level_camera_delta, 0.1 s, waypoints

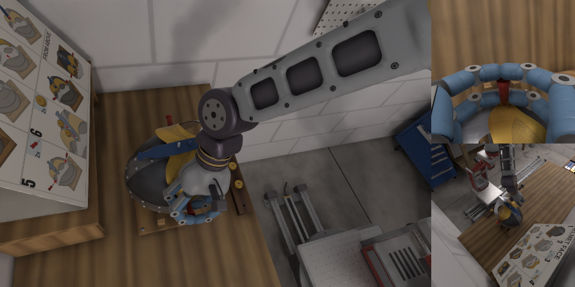R 26 528 158, -17 91 -38, -95 -25 -17, 0, tips 18 -8 130, 18 4 130, -18 13 131, -18 -11 130. Base. Camera 702, 13 83 54, 99 -15 0

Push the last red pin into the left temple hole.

R500499498501500500501t500499499i500501499m500498498r500501499 B500500500
